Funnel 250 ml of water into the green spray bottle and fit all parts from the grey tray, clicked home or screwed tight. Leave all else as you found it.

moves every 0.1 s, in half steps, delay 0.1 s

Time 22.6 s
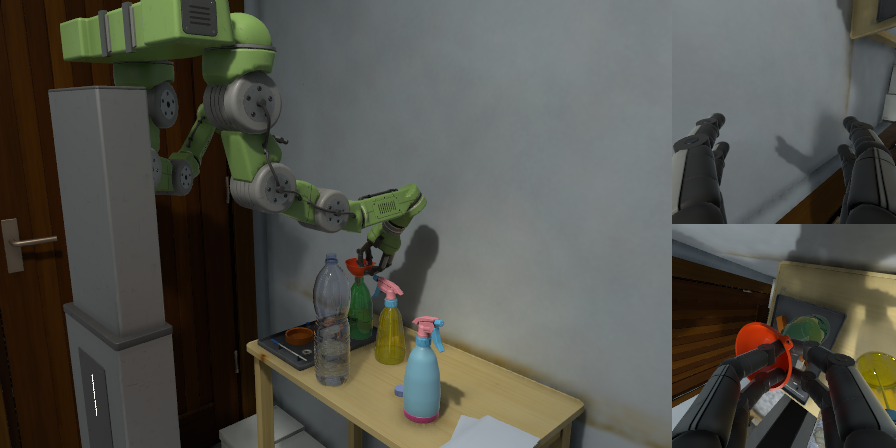C512 R523609612460584537572554456000t518496646i518510646m482509646r482493645e493551535 L445538687566558549451582470126t518574647i518426647m482426647r482574647e391540590

hold
Rt500505498i500491496m500492497r500506498 L503508490502500508500t500495500i500505500m500505500r500495500
Rt500499500i500499500m500499500r500501500e502498501 L509524475503502524500e510516499
Ri500501500m500501500r500499500e502496501 L517540461504504539500t500496500i500505500m500505500r500495500e520530502
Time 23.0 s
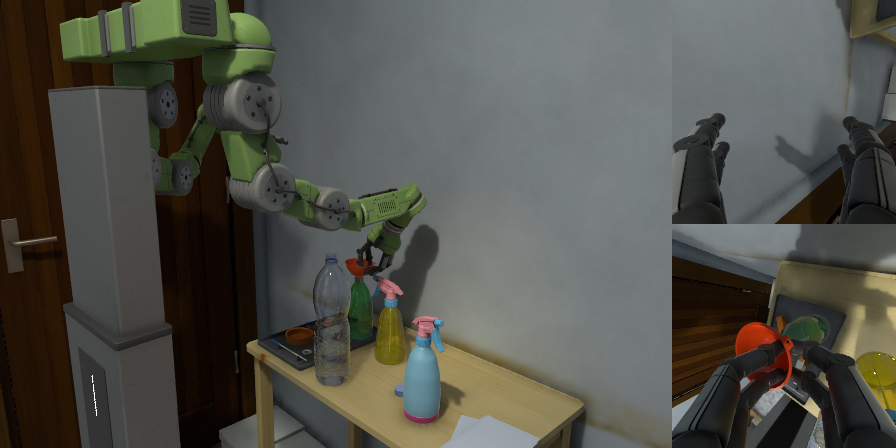C512 R523609612460584537572554456000t518496646i518510646m482509646r482493646e493550536 L446539687564559549449581470126t518573647i518427647m482427647r482573647e391540590

R499498497t500499500i500502500m500501500r500499500 L522552453506506551500t500493502i500511503m500511503r500489503
Rt500499499m500502499r500498499 L522558448506506558500t500499500i500501500m500501500r500499500
Rt500497500i500502500m500502500r500497500 L523558446505504560500t500494501i500510502m500510502r500490502
R504490493t500488500i500508500m500509500r500490500 L521560445508504559500t500486502i500522502m500522502r500478502
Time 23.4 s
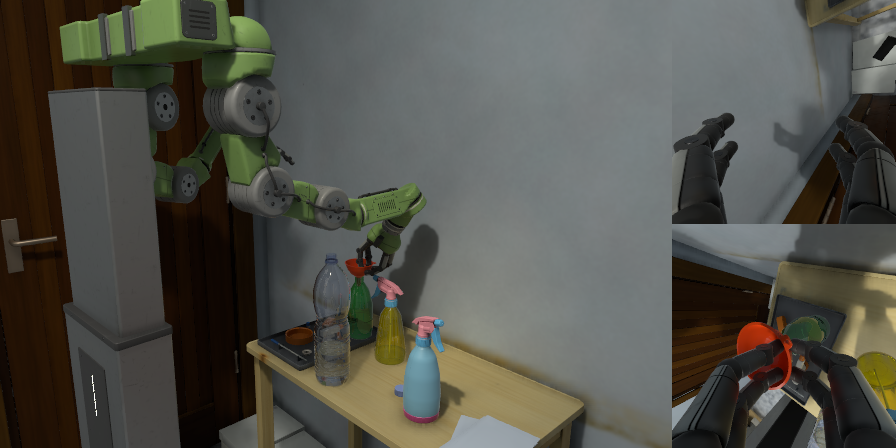C512 R523609612460584537572553457003t518494646i518513647m482511647r482491646e493550536 L449550678543575550424560475113t518565648i518436648m482436648r482564648e395544588

R511472485t500483501i500513500m500514500r500484501 L520560443509506558500t500503499i500496498m500495498r500504498
R519454478i500510500m500511500r500488501 L519558442511508559500i500488497m500488497r500512497
R523444471i500505500m500505500 L515554440515508559500
R531440457503500502500 L512548438519508556500t500503499
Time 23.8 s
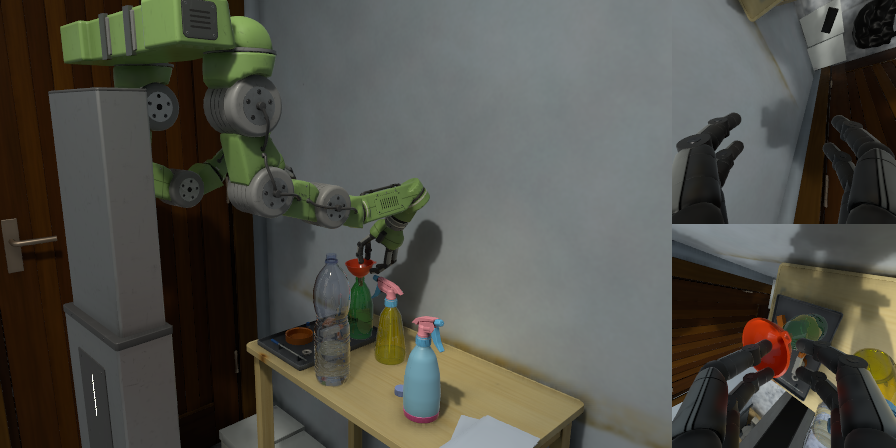C512 R526604610460584537572553456029t518478647i518523647m482523646r482478646e494548534 L453563667510584554405523481110t518565648i518439648m482438648r482561648e399546583

R534438439507500504500 L507542438523510554500
R536444419510502506500 L504536440527514550500
R534454402515504506500 L500532443530516549500
R532464394517506507500 L497526448530516549500
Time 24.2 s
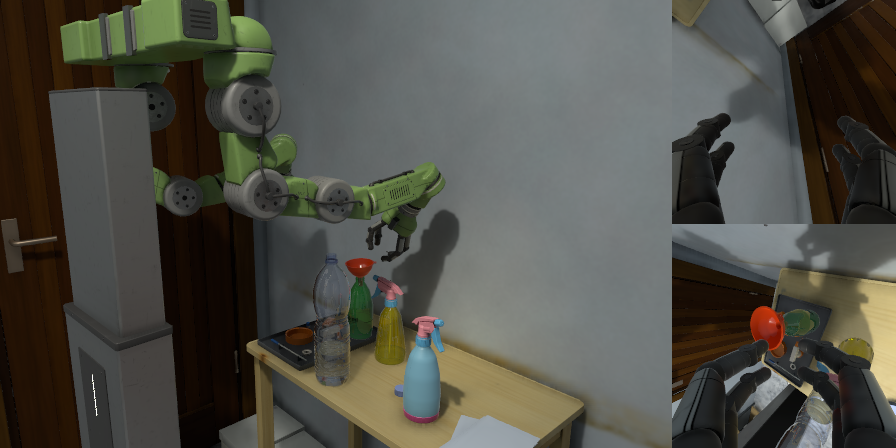C512 R533591598459581541571557458032t518476647i518524647m482524646r482476647e495544528 L454572655483572567401487490120t518568647i518432646m482432646r482568646e400551577

R532468394517506507500 L495524451531516547500
R529474411515504506500 L496524454531516547500
R524480436510502506500 L496524459533516548500
R514486462506500506500 L495522460533516548500
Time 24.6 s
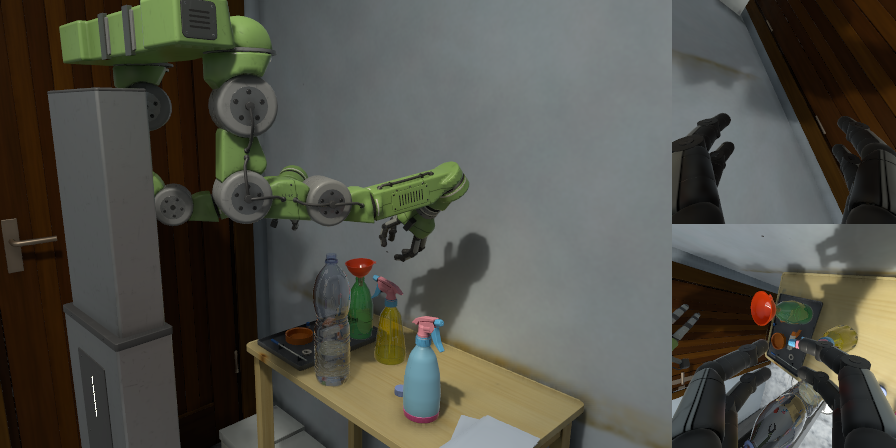C512 R540584577458574553567564463032t518476647i518524647m482524646r482476647e494542516 L454576644471546584411455494120t518568647i518432646m482432646r482568646e397555573

R506492485 L494522462530516549500
L494522462531516547500
L493520464531516547500
L493520464531518547500
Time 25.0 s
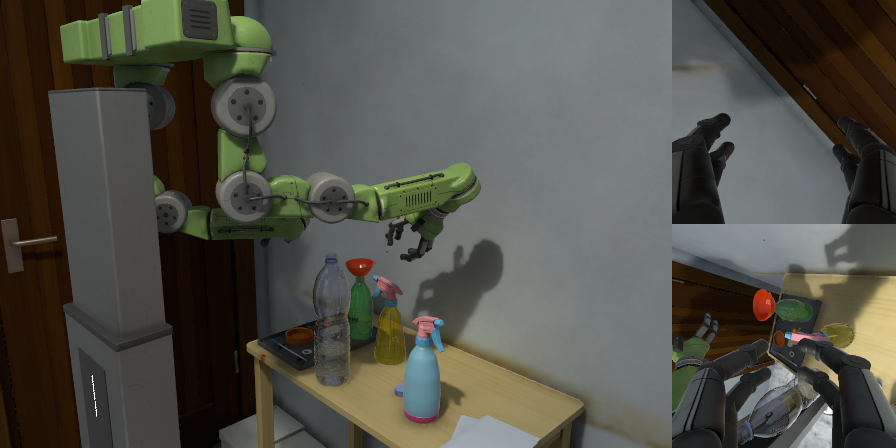C512 R543582573457571555565567464032t518476647i518524647m482524646r482476647e496540514 L453580636471515595432428490120t518568647i518432646m482432646r482568646e395560571

L492520466531518547500
L490520465533516548500
L492520466533516548500
L492520466533516548500
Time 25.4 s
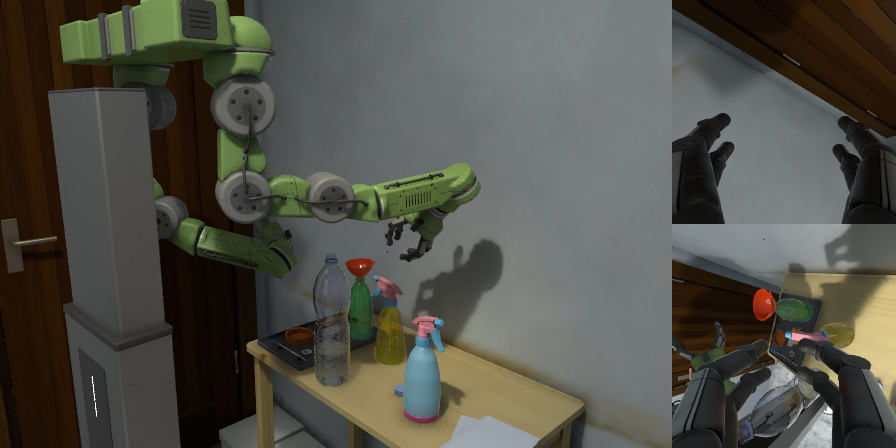C512 R542582573457571555565567464032t518476647i518524647m482524646r482476647e496540514 L453584629483484597458412479120t518568647i518432646m482432646r482568646e392563570

L492520466531518547500
R496498500e500510500 L490518465531518547500e486502501
L490518465531516547500
L490518465531516547500
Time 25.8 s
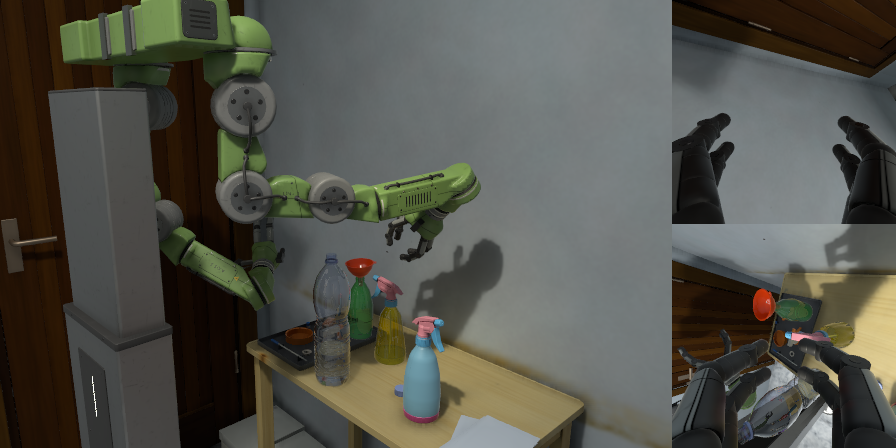C512 R542582573456571555565567464032t518476647i518524647m482524646r482476647e496541514 L452587621506460591487409461120t518568647i518432646m482432646r482568646e388565570

Re502498501 L489520462532518550500e458510506
L491520458533518548500
L490522456531518547500
L494522453531520547500
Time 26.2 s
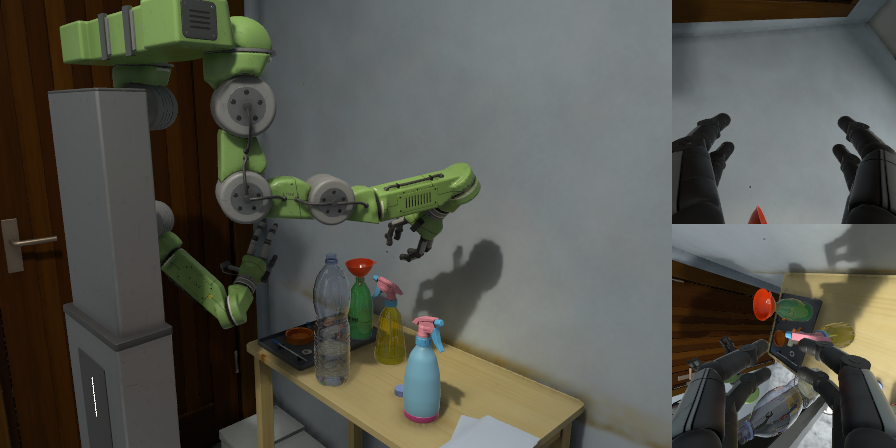C512 R542582573457571555565567464032t518476647i518524647m482524646r482476647e496541514 L452591612533447578512420441120t518568647i518432646m482432646r482568646e381566571

L498524446531520547500
L505528438531522547500
L513532432529524546500
L523534426529528546500
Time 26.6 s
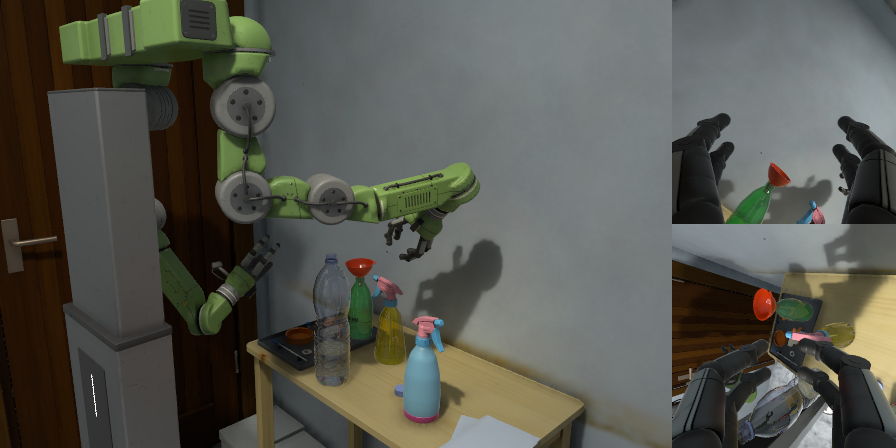C512 R542582573457571555565567464032t518476647i518524647m482524646r482476647e496541514 L453596601561448560527442423120t518568647i518432646m482432646r482568646e376563573

L530536421528530545500
L537540417526530544500e501476507
L546542413524532543500e495480509
L554542411523534545500e494480506
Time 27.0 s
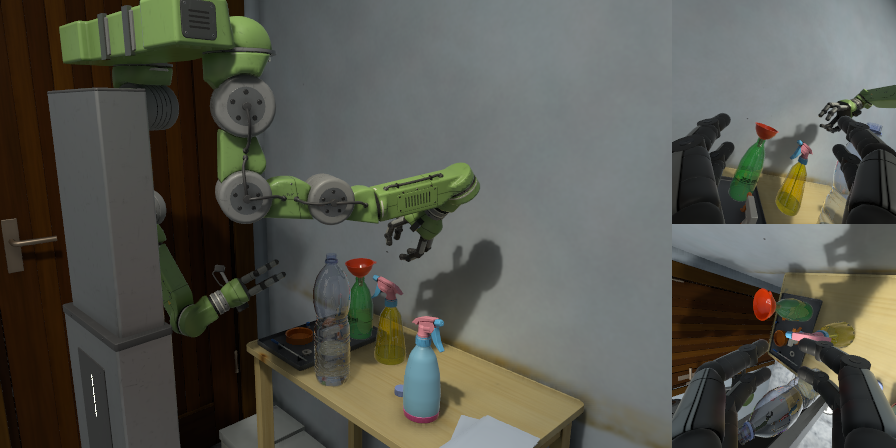C512 R542582573457571555565567464032t518476647i518524647m482524646r482476647e496541514 L460605584586463536525468408120t518568647i518432646m482432646r482568646e376559575

Re500508500 L557542410523536545500e494478503
L557540410523536545500
L555540414521534544500e506474494
L548534426517530539500
